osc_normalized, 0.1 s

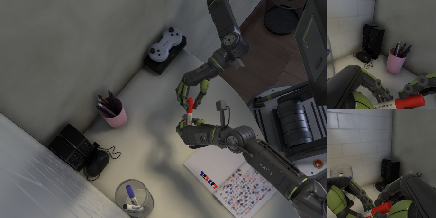R 491 102 201, 27 64 -72, 95 -8 29, 9, tips 14 40 125, 22 63 127, 4 64 127, -12 73 122, -27 75 110. L 511 138 171, 13 -70 -70, -98 -21 2, 8, tips 6 -30 124, 27 -50 125, 9 -56 125, -10 -38 58, -21 -41 53. Camera 531 564 1259, 4 -40 -91, -99 12 -10

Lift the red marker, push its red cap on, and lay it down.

[-0.005, -0.018, 0.017, 0.000, 0.000, 0.000, 1.00, 0.000, 0.000, 0.000, 0.000, 0.000, 0.000, 0.000, 0.000, 0.000, 0.000, 0.000, 0.000, 0.000, 0.000, 0.000, 0.000, 0.000, 0.000, 0.000, 0.000, 0.000, 1.00, 0.000, 0.000, 0.000, 0.000, 0.000, 0.000, 0.000, 0.000, 0.000, 0.000, 0.000, 0.000, 0.000, 0.000, 0.000]
